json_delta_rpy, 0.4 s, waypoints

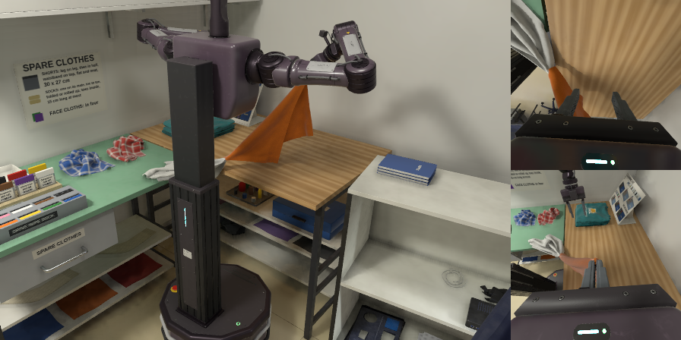R 415 -185 1268, 16 75 -64, 99 -16 7, 3. L 400 216 1092, 6 -34 -94, 100 1 6, 61. Base. Camera -1170 -1009 1661, 74 51 -43, 57 -82 2

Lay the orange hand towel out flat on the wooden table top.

{"right": {"position": {"x": 5.4, "y": -27.0, "z": -0.3}, "rotation": {"roll": 0.0, "pitch": 0.1, "yaw": -4.6}, "grip": 0.00}, "left": {"position": {"x": 0.6, "y": 0.2, "z": -0.2}}, "base": {"forward": -18.9, "left": -3.9, "turn_left": 3.9}}
